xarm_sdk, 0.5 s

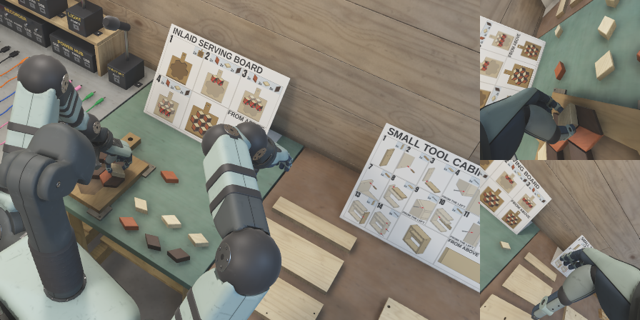R 504 -62 335, 0 0 -100, 100 0 0, 81, tips 13 -10 103, 18 89 104, 3 90 105, -11 90 102. L 425 367 53, -12 14 -98, -93 33 16, 15, tips 12 -20 104, 12 -58 105, 5 -38 53, -9 -36 47. Base. Camera -114 -440 1145, 55 40 -73, 67 -73 10
right.set_servo_cartesian([503.9, -61.6, 334.7, -179.9, 0.1, 90.0])
right.set_gripper_position(850)
right.move_thumb(12.5, -10.3, 103.3)
right.move_index(17.8, 89.0, 104.3)
right.move_middle(3.3, 89.6, 105.3)
right.move_ring(-10.6, 89.9, 102.2)
left.set_servo_cartesian([424.8, 367.2, 53.2, 170.8, 5.2, -110.2])
left.set_gripper_position(162)
left.move_thumb(12.4, -19.7, 104.4)
left.move_index(12.3, -57.6, 105.0)
left.move_middle(5.4, -37.7, 52.9)
left.move_ring(-8.8, -35.9, 47.1)
base.move(0.0, 0.0, 0.0)

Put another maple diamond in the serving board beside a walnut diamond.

right.set_servo_cartesian([503.9, -61.8, 334.7, -179.9, 0.1, 90.0])
left.set_servo_cartesian([424.6, 368.1, 43.0, 170.8, 5.2, -110.2])
left.set_gripper_position(1)
left.move_thumb(13.5, -33.7, 101.3)
left.move_index(14.4, -44.0, 101.1)
left.move_middle(5.4, -37.8, 53.0)
left.move_ring(-8.8, -35.8, 47.3)
